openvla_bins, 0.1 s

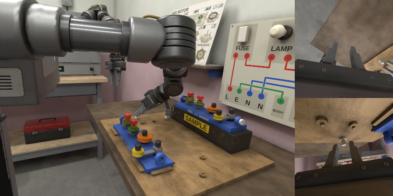R -31 63 800, -62 56 55, -54 19 -82, 28. L -175 -81 980, -5 97 26, 83 18 -53, 33. Camera 316, 5 -97 -26

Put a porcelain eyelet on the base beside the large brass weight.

126 130 130 128 128 128 66 128 128 128 128 128 128 78
